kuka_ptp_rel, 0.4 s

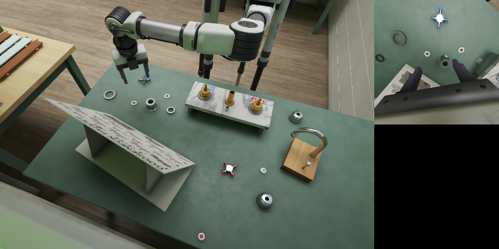R joints 19 105 90 94 74 89 49, 442 -491 146, -1 1 -100, -31 95 1, 76. Torso joints 591. Base. Camera 1040 -330 719, -54 3 -84, 6 100 0

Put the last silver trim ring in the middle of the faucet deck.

PTP_REL {A1 14.64, A2 -4.00, A3 4.67, A4 -17.18, A5 3.09, A6 -0.90, A7 3.07}
